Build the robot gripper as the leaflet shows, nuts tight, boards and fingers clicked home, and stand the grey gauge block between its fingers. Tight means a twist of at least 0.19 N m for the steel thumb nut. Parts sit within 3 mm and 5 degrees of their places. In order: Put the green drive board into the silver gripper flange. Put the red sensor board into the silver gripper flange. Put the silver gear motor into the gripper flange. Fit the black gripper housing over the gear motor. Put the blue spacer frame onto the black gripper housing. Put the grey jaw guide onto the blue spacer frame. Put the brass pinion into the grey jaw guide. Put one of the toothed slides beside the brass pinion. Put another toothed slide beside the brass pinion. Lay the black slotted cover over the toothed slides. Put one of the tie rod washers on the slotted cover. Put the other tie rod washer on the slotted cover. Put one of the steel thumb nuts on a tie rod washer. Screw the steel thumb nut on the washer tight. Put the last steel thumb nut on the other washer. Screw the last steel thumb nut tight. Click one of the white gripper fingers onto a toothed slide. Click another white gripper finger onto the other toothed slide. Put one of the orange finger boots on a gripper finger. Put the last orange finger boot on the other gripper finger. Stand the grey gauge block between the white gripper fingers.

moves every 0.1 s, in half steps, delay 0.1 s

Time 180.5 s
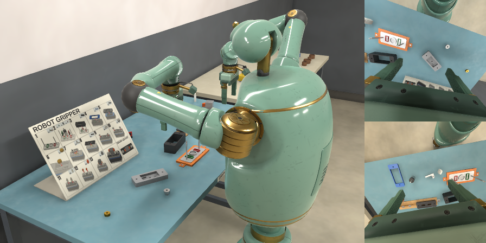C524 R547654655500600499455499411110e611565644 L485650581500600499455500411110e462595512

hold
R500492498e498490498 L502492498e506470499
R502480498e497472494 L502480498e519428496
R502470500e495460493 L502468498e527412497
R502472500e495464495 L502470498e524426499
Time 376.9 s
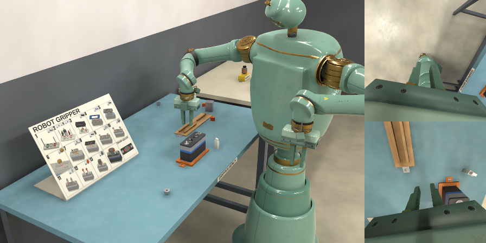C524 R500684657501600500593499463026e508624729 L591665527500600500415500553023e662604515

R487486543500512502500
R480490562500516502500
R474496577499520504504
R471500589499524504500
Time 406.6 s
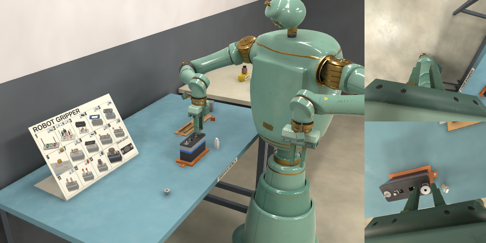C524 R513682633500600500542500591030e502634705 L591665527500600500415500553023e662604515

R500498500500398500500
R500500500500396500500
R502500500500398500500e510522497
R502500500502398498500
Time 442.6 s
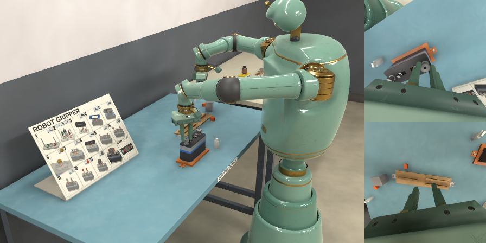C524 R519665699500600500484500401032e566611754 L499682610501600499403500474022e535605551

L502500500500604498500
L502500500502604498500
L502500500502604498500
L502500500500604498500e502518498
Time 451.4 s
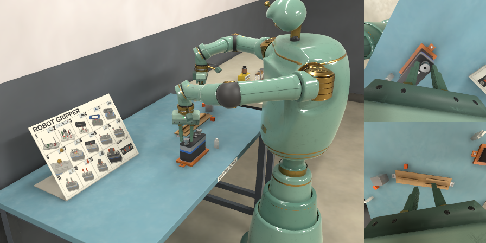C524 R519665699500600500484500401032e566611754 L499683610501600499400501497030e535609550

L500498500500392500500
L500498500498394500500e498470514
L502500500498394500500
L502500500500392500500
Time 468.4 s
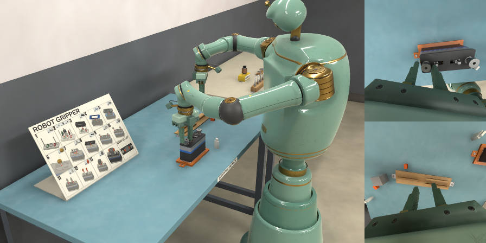C524 R519665699500600500484500401032e566611754 L499683610501600499577499564032e538623549

R503486490500496500500 L502478498500498500500
R507488477500492500500 L510466487500494500500
R509494461500488500503 L517458474500488500500
R513504443500482500500 L528458455500480500500
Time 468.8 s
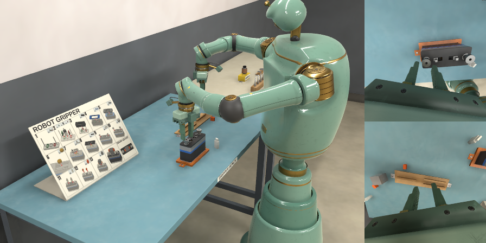C524 R520663695500600500488500401032e564610753 L500678608501600499575500567032e538621547

R517514430500476500500 L538464440500474500500
R521524418500472500500 L546468427500468500500
R521532412500470500504 L550470422500464500500
R522538410500470500500 L553474418500462498500
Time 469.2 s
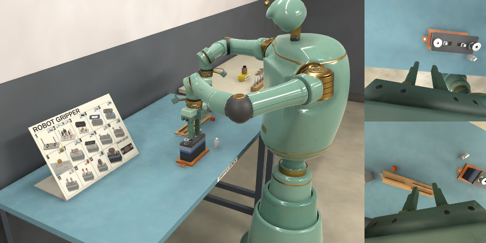C524 R524667679500600501507501400039e555614747 L508670594500600500559500581032e541614533

R522540410498470500503 L553478418500462498500
R521542412498470500500 L551480416500462498500
R521542416500472500500 L551484418500462498500
R520542422500474502500 L550488422500464498500
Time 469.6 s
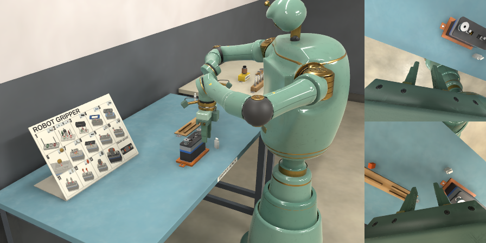C524 R528676660501600501530500404042e541621733 L519665576500600500534500594032e552609514

R517542428498476502500 L548492427498468498500
R516538440498478500500 L540494439498472500500
R510532451500482500500e488538454 L533498448500476500500
R509530463500486500500 L528502457500480498500
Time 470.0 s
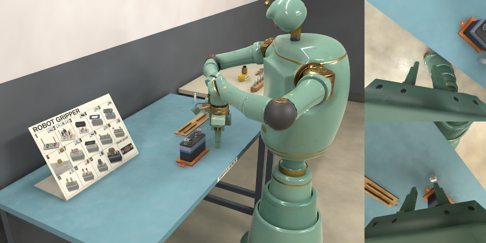C524 R532685645500600500546500411042e534629719 L528664562499600500511500599032e566606501

R508526471498490500500 L522504467500484498500
R504518482498494502500 L513506479498490500500
R503512492 L507508489498494500500
R500506498
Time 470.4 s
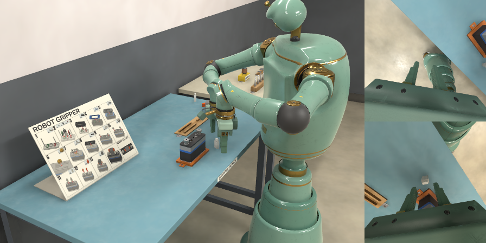C524 R533690639500600500551500414042e534635712 L532665555500600500501500600032e573606496

hold
R502500500
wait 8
R502506500
R504516502
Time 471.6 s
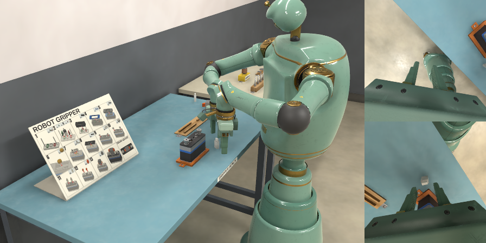C524 R533691639500600500551500414042e534636712 L532665555500600500501500600032e574607496

R504528502500502500500
R504536502
R504540502
R502536502
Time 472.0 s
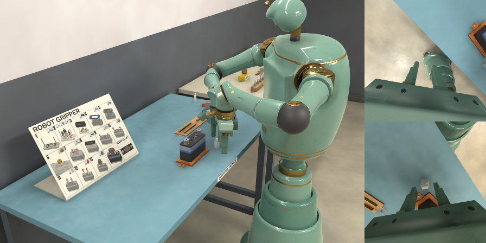C524 R534696640500600500550500414042e536640712 L532665555500600500501500600032e574607496

R500526500
R502516500500500500500
hold
R500502500
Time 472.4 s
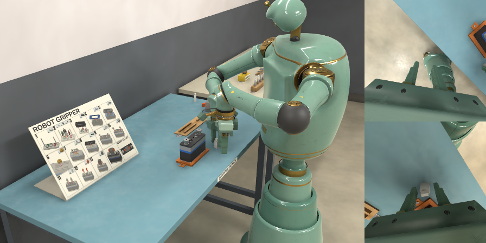C524 R534703640500600500550500414042e538643712 L532665555500600500501500600032e574607496

R500500500500500500468
hold
hold
hold
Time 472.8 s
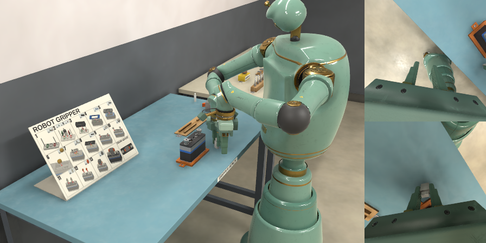C524 R534703640500600500550500414021e538643712 L532665555500600500501500600032e574607496

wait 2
R500490500
R500478500
R498460498
R495442493500498500500
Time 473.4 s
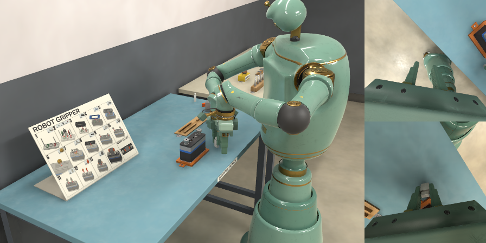C524 R534701640500600500550500414021e537642712 L532665555500600500501500600032e574607496

R486424486500492500500
R474414479500488500500e469448478
R461414471500484500500e468448468
R450422461502478498500e469450458
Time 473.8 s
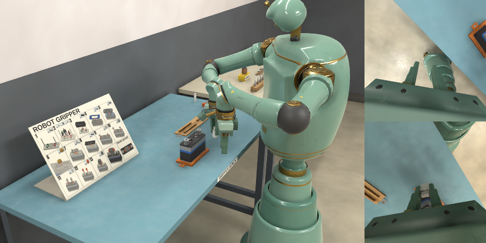C524 R531685637500600500555500416021e531632710 L532665555500600500501500600032e574606496

R442436452502472500500
R434448445500470500500
R436466448500470500500
R438478452500472502500
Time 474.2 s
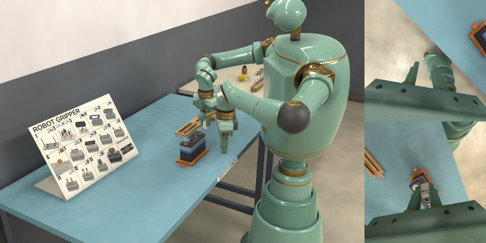C524 R518671627501600501570500429021e525623699 L532665555500600500501500600032e574606496

R445490457498476502500
R454500464498478502500
R465508471500482502500e503520462
R474512479500488502500
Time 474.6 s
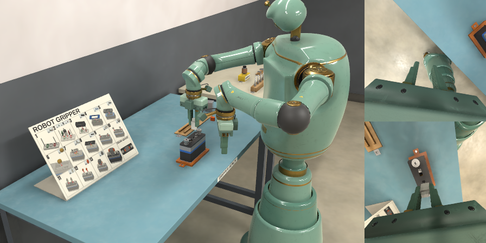C524 R506668617501600500583499444021e524622687 L532665555500600500501500600032e574606496

R483512488500494502500
R491512495500496502500
hold
R500502500
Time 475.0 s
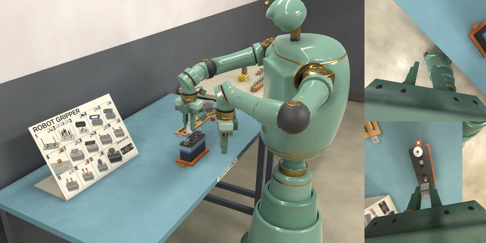C524 R502671614500600500586500449021e524625682 L532665555500600500501500600032e574606496

hold
hold
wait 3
R504508501
R506518501
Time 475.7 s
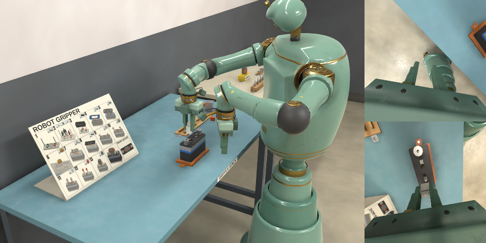C524 R502671614500600500586500449021e524626682 L532665555500600500501500600032e574606495

R504526501
R502528502
R502522500
R502512500
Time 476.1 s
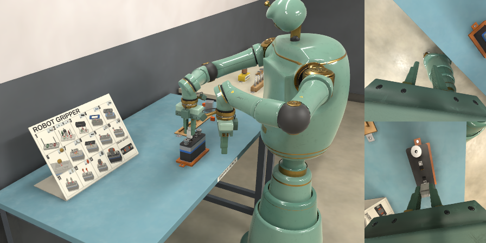C524 R503677614500600500586500449021e526629683 L532665555500600500501500600032e574606495

R502508500
R500506502
R500506502
R500510502
R500514502 L500500500
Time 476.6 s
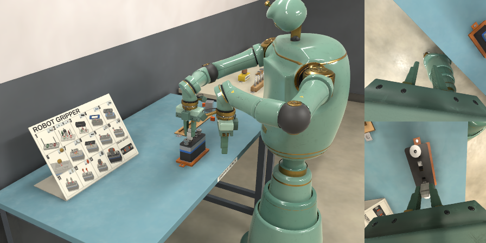C524 R503678614500600500586500449021e526631683 L532665555500600500501500600032e574606496

R500518502
hold
R500520502
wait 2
R500510502
R500504502
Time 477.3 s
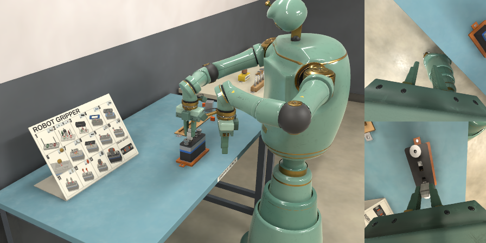C524 R503678614499600500586500449021e526631682 L532665555500600500501500600032e574607496

R498502504
R496502503
R500502498
R505498493
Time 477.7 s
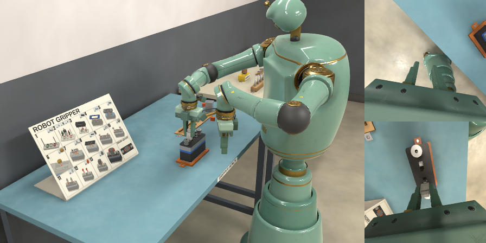C524 R502679614500600500586500449021e526631683 L532665555500600500501500600032e574607495

R506498499
R503498504
R500498502
R496498498
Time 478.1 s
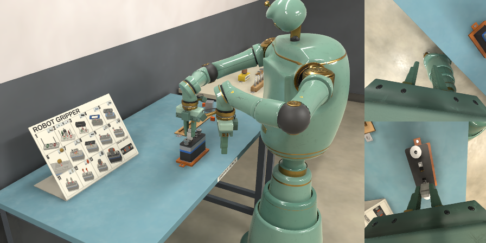C524 R503678615500600500586500449021e526631683 L532665555500600500501500600032e574606495

R499500496
R502502498
R502502500
hold
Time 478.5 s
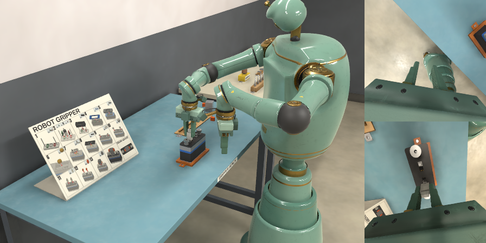C524 R503679614500600500586500449021e526630682 L532665555500600500501500600032e574606495

hold
hold
R502504500
R502506500
R502508500
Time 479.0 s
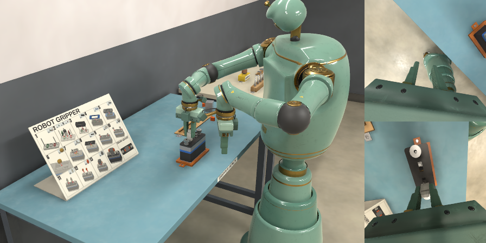C524 R503679614500600500586500449021e526631683 L532665555500600500501500600032e574606495

R502508500
hold
hold
R500506500
R500512500
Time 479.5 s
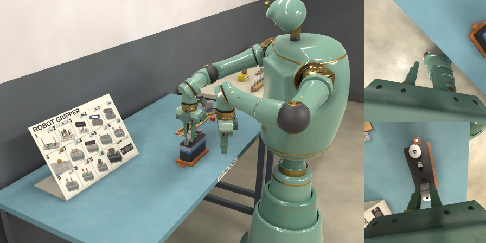C524 R503680614500600500586500449021e526632683 L532665555500600500501500600032e574606495

R502516500
R502520500
R502520500
R502518500
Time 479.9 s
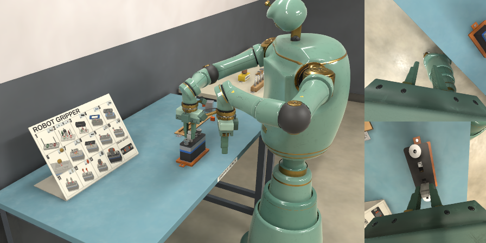C524 R503681614500600500586500449021e527632683 L532665555500600500501500600032e574606496

R502512498
R500506498
R500500498
R500498498
R500496498
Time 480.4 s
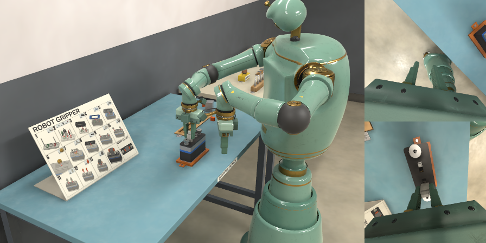C524 R503681614500600500586500449021e526632682 L532665555500600500501500600032e574607495

hold
hold
R500498500500500500500
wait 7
R500500500500500500511
hold
hold
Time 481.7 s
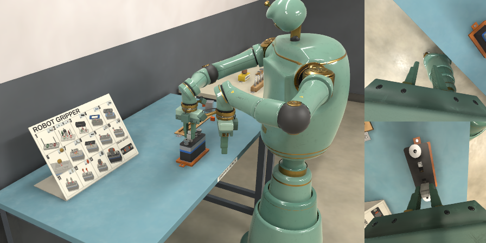C524 R503681614500600500586500449030e526632682 L532665555500600500501500600032e574606495

hold
hold
R502498500
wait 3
R500488500
R500476500
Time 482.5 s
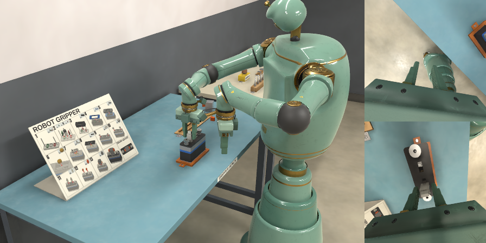C524 R503681614500600501586500449032e526631682 L532665555500600500501500600032e574606495

R502456500
R501442506498502500500
R503450541500508500500
R506468577500514500500
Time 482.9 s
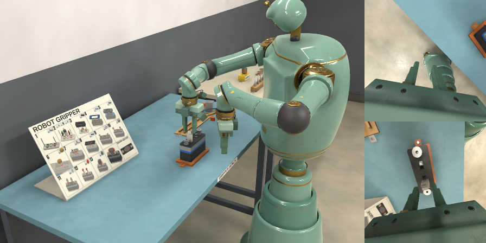C524 R503672615500600500586500449032e524626684 L532665555500600500501500600032e574606495

R507486600500518500500
R506496608500518498503e519500601
R508504608500518498500e528506598
R508506608500518498500e534502597
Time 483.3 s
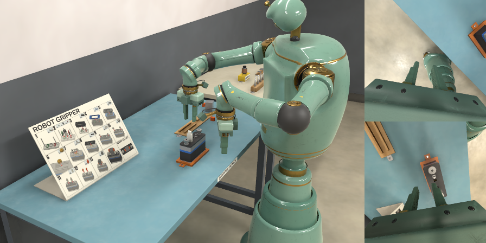C524 R504668634500600500579500439035e526622703 L532665555500600500501500600032e574607495

R508508610500520498500e540500594
R508510610502520498500e547500589
R508510610502518500500e554500585
R508510608500518500503
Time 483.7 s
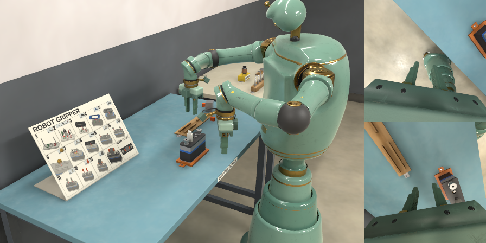C524 R505669657500600500570500428035e535623723 L532665555500600500501500600032e574606495

R508512608500518498500
R506512608502518498500
R506512608502518498500
R508512608500518500500
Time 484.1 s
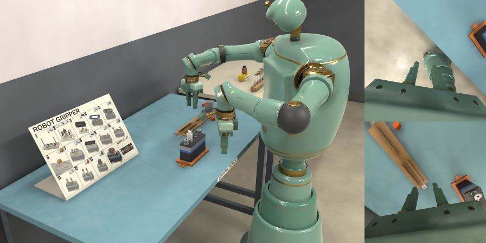C524 R506672681500600500560500420038e548622740 L532665555500600500501500600032e574607495

R509512606500518500500
R506512608500518500500
R506512608500520500503
R508514608502520500500
